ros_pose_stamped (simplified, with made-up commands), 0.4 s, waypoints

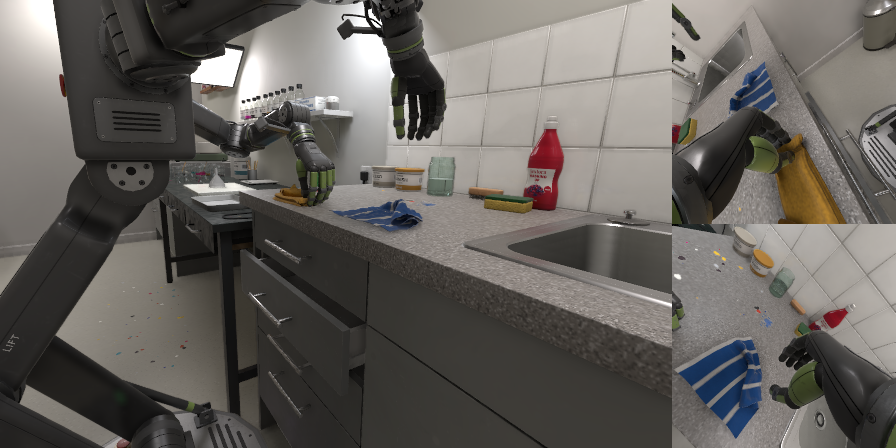R 449 -279 1083, 1 0 -100, 94 33 1, 38, tips 15 20 124, 21 74 125, 4 73 126, -12 74 122, -28 76 109. L 368 -44 927, -1 5 -100, -8 100 5, 3, tips 15 -36 125, 21 -57 126, 4 -52 127, -12 -56 121, -28 -53 109. Base. Camera -19 -759 1052, 53 82 -22, 84 -54 2
right_pose: {position: {x: 0.4494, y: -0.2791, z: 1.0826}, orientation: {x: 0.579, y: 0.815, z: 0.002, w: 0.004}}
right_gripper: {position: 0.0384}
right_thumb: {thumb_x: 0.0150, thumb_y: 0.0200, thumb_z: 0.1241}
right_index: {index_x: 0.0212, index_y: 0.0736, index_z: 0.1252}
right_middle: {middle_x: 0.0037, middle_y: 0.0733, middle_z: 0.1256}
right_ring: {ring_x: -0.0123, ring_y: 0.0740, ring_z: 0.1219}
right_little: {little_x: -0.0276, little_y: 0.0757, little_z: 0.1089}
left_pose: {position: {x: 0.3684, y: -0.0438, z: 0.9265}, orientation: {x: 0.042, y: -0.999, z: -0.026, w: 0.002}}
left_gripper: {position: 0.0034}
left_thumb: {thumb_x: 0.0153, thumb_y: -0.0362, thumb_z: 0.1249}
left_index: {index_x: 0.0213, index_y: -0.0571, index_z: 0.1261}
left_middle: {middle_x: 0.0036, middle_y: -0.0521, middle_z: 0.1269}
left_ring: {ring_x: -0.0121, ring_y: -0.0562, ring_z: 0.1214}
left_little: {little_x: -0.0280, little_y: -0.0534, little_z: 0.1093}
base: {forward: 0.0000, left: 0.0000, turn_left: 0.000}

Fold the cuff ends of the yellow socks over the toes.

right_pose: {position: {x: 0.4496, y: -0.2790, z: 1.0826}, orientation: {x: 0.579, y: 0.815, z: 0.002, w: 0.004}}
right_gripper: {position: 0.0383}
right_thumb: {thumb_x: 0.0147, thumb_y: 0.0194, thumb_z: 0.1242}
right_index: {index_x: 0.0210, index_y: 0.0737, index_z: 0.1257}
right_middle: {middle_x: 0.0038, middle_y: 0.0727, middle_z: 0.1252}
right_ring: {ring_x: -0.0121, ring_y: 0.0739, ring_z: 0.1221}
right_little: {little_x: -0.0275, little_y: 0.0757, little_z: 0.1089}
left_pose: {position: {x: 0.3681, y: -0.0381, z: 0.9341}, orientation: {x: 0.038, y: -0.999, z: -0.019, w: 0.001}}
left_gripper: {position: 0.0004}
left_thumb: {thumb_x: 0.0153, thumb_y: -0.0428, thumb_z: 0.1235}
left_index: {index_x: 0.0205, index_y: -0.0486, index_z: 0.1244}
left_middle: {middle_x: 0.0043, middle_y: -0.0461, middle_z: 0.1253}
left_ring: {ring_x: -0.0121, ring_y: -0.0468, ring_z: 0.1214}
left_little: {little_x: -0.0270, little_y: -0.0484, little_z: 0.1093}
base: {forward: 0.0001, left: 0.0001, turn_left: 0.000}
